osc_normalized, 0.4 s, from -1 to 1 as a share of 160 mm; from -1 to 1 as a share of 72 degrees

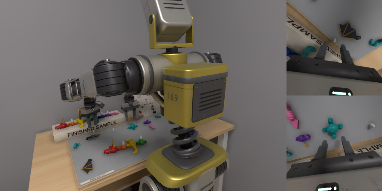R 523 -51 68, -1 0 -100, 10 100 0, 43. L 578 191 69, -1 0 -100, -50 86 0, 39. Base. Camera -405 377 516, 83 -48 -27, -51 -86 -4

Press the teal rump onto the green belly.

[-0.006, -0.001, -0.094, 0.002, -0.005, -0.003, 0.23, 0.000, 0.000, 0.000, 0.000, 0.000, 0.000, 0.30, 0.000, 0.000, 0.000]
